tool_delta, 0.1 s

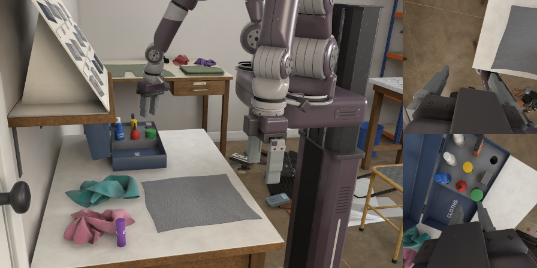R -183 430 1386, -13 99 7, 64 2 77, 35. L 143 352 763, 0 100 0, -24 0 97, 94. Base. Camera 574, 1 35 94, 100 -3 0

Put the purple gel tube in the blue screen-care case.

R482483496503501483500 L500500500 B500500500
